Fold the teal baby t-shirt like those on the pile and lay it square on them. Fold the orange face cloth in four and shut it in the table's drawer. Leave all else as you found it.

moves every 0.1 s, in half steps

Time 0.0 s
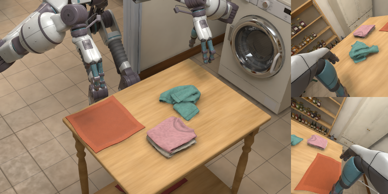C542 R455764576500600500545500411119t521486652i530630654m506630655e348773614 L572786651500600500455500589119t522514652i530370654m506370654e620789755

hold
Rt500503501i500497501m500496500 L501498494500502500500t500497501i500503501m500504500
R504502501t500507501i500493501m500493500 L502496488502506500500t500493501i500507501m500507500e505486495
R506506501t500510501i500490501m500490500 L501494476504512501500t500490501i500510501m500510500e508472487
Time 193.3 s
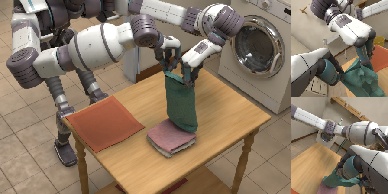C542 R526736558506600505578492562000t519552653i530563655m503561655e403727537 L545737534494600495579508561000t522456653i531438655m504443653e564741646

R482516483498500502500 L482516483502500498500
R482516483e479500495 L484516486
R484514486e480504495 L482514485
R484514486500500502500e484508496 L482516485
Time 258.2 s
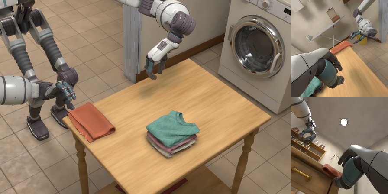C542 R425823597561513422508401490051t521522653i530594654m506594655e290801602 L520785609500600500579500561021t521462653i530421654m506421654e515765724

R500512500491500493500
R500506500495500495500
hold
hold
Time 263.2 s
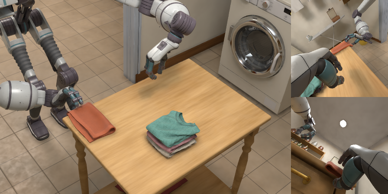C542 R435820585561509421505400493059t521518653i530598654m506598655e297801600 L519785609500600500579500561021t521462653i530421654m506421654e515765724

R497490506
R497490504
R495490503
R495490505
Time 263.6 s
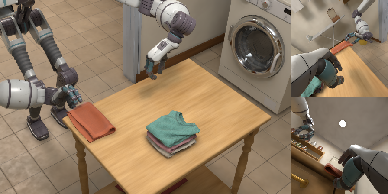C542 R434818586561509421505400493059t521518653i530598654m506598655e296801600 L519785609500600500579500561021t521462653i530421654m506421654e515765724

R497490506
hold
hold
hold
hold
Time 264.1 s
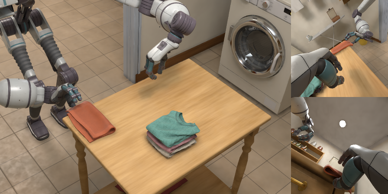C542 R434817587561509421505400493059t521518653i530598654m506598655e296800600 L519785609500600500579500561021t521462653i530421654m506421654e515765724

R498500500
Rt500502500m500499500
Rt500506500i500496500m500495500
R500502502i500495500
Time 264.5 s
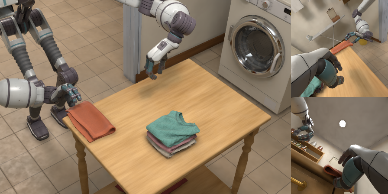C542 R433817587561509421505400493054t521521653i530596654m506595655e295800600 L519785609500600500579500561021t521462653i530421654m506421654e515765724

Rt500505500m500494500
R500502502t500504500i500495500m500494500
R498502502500498500500t500504500i500495500m500495500
Rt500504500i500495500m500494500
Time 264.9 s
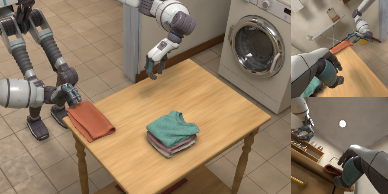C542 R433817588562509422505400493042t521526653i529590654m506588655e295800601 L520785609500600500579500561021t521462653i530421654m506421654e515765724

R498502502t500504500i500495500m500494500
R500502502t500504500i500495500m500494500
R500502502t500504500i500495500m500494500
R500502502t500505500i500495500m500494500
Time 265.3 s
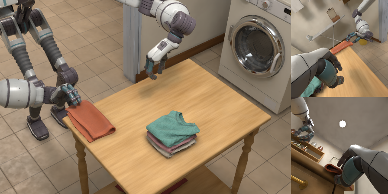C542 R433818588562509422505400493031t522531653i529584654m506581655e295800601 L520785609500600500579500561021t521462653i530421654m506421654e515765724

Rt500505500i500495500m500494500
Rt500505500i500495500m500494500
Rt500505500i500495500m500494500
Rt500505500i500495500m500494500
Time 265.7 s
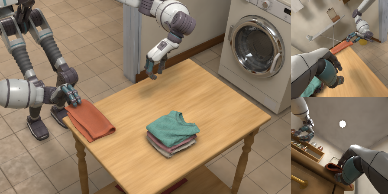C542 R433818588562509422505400493019t522536653i529578655m506574655e295801601 L519785609500600500579500561021t521462653i530421654m506421654e515765724

Rt500505500i500495500m500494500
Rt500505500i500495500m500494500
Rt500506500i500495500m500494500
Rt499506500i500494500m500493499
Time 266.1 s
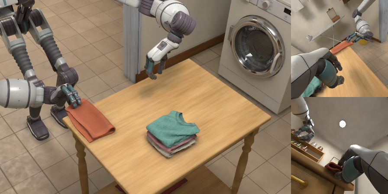C542 R433818588562509422505400493011t522540654i529573655m506568656e295800601 L519785609500600500579500561021t521462653i530421654m506421654e515765724

Rt499503499i500493500m500492499
Ri500493500
Ri500492499m500497499
Ri500491498
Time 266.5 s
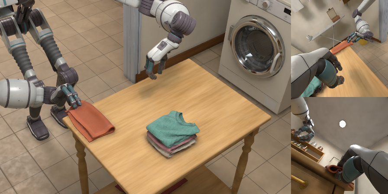C542 R433818588562509422505400493004t521540654i530566655m506563655e295800601 L519785609500600500579500561021t521462653i530421654m506421654e515765724

Rt501512497i500492497m500495498
Rt503527491i499484493m501490495
Rt505539484i499477488m502486493
Rt505540483i499475488m502485492
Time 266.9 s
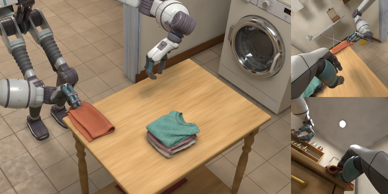C542 R433818588562509422505400493001t522543653i529565655m508563656e295800601 L519785609500600500579500561021t521462653i530421654m506421654e515765724

hold
Ri499475487
Rt505540482i499474487
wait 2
R500498500502500502500
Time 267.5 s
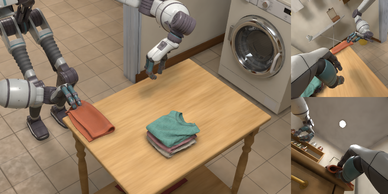C542 R433818588562509422505400493000t521543653i530564655m503561655e295800601 L519785609500600500579500561021t521462653i530421654m506421654e515765724

R500492498505500505500e497486493
R503484496509502507500i499474487
R503478496513502510500
R505472493516502512500
